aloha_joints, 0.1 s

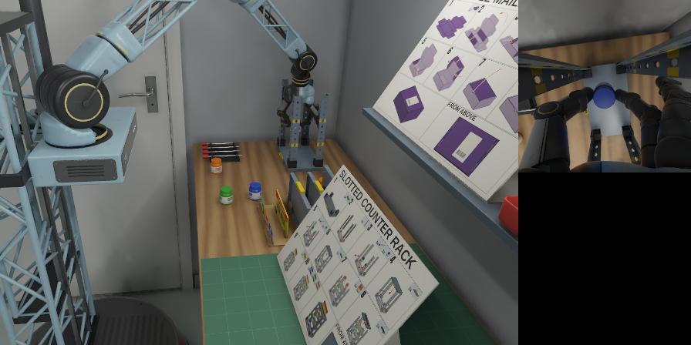R joints -35 50 -7 83 28 40 20, 743 464 930, 5 26 -96, 98 -17 0, 34, tips 0 -30 176, 30 95 176, 0 27 178, -30 94 177. Torso joints 548. Base. Camera 349 -1068 1509, 15 88 -45, 99 -15 3
[-0.609, 0.869, -0.128, 1.454, 0.482, 0.698, 0.355, 0.22, 0.000, -0.030, 0.176, 0.030, 0.095, 0.176, 0.000, 0.027, 0.178, -0.030, 0.094, 0.177, 0.548, 0.000, 0.000, 0.000]

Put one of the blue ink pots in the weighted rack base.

[-0.601, 0.918, -0.115, 1.463, 0.510, 0.636, 0.319, 0.13, 0.000, -0.017, 0.172, 0.030, 0.095, 0.176, 0.000, 0.005, 0.171, -0.030, 0.094, 0.177, 0.547, 0.000, 0.000, 0.000]
